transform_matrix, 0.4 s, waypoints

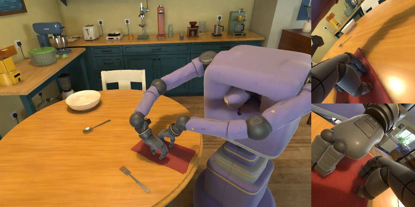R 547 -208 15, 0 0 -100, -23 97 0, 28, tips 17 18 106, 26 62 106, 7 62 106. L 462 -229 15, 1 0 -100, -23 97 0, 28, tips 16 -18 105, 26 -61 106, 7 -61 106. Camera 1027 314 699, -59 -64 -49, -72 69 -4
right matrix: -0.974 -0.226 0.001 0.547 -0.226 0.974 -0.003 -0.208 0.000 -0.003 -1.000 0.015; gripper: 0.028; thumb: 0.017 0.018 0.106; index: 0.026 0.062 0.106; middle: 0.007 0.062 0.106
left matrix: -0.974 -0.226 0.010 0.462 -0.226 0.974 0.005 -0.229 -0.011 0.002 -1.000 0.015; gripper: 0.028; thumb: 0.016 -0.018 0.105; index: 0.026 -0.061 0.106; middle: 0.007 -0.061 0.106

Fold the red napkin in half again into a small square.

right matrix: -0.975 -0.224 -0.011 0.547 -0.224 0.975 0.000 -0.209 0.011 0.003 -1.000 0.010; gripper: 0.022; thumb: 0.017 0.023 0.106; index: 0.026 0.057 0.107; middle: 0.007 0.057 0.107
left matrix: -0.974 -0.227 0.000 0.462 -0.227 0.974 0.009 -0.228 -0.002 0.009 -1.000 0.010; gripper: 0.022; thumb: 0.017 -0.023 0.105; index: 0.026 -0.058 0.107; middle: 0.007 -0.058 0.107
